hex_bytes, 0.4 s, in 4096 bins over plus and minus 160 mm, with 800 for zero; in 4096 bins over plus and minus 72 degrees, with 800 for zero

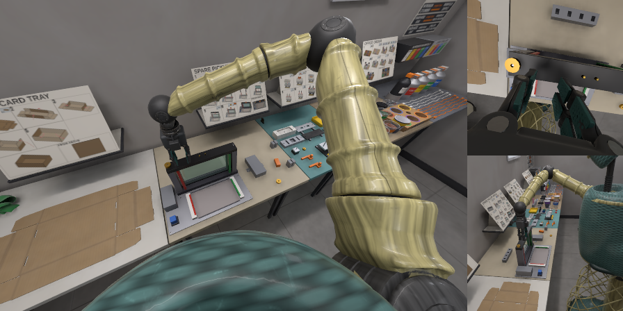R -220 496 432, -1 100 1, 95 1 30, 40. Base. Head -11 48. Camera 762, 0 74 67, 100 0 0

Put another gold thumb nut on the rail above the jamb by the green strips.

6CED5482C7FF8087D69C0800800800800800
